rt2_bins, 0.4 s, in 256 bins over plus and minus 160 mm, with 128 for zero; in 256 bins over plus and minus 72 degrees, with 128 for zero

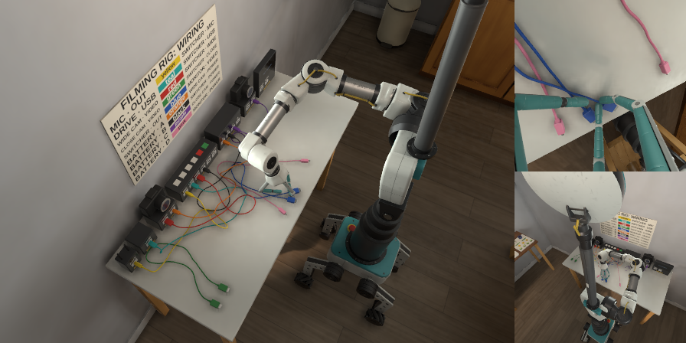R 383 128 12, -28 -24 -93, -71 -60 37, 15, tips 0 -29 167, 5 1 199, -8 1 199. Base. Camera 146 858 1367, 25 -47 -85, -88 -47 0

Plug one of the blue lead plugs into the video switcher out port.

0 128 128 128 128 128 128 212 128 128 128 126 131 127 134 133 125 128 128 128
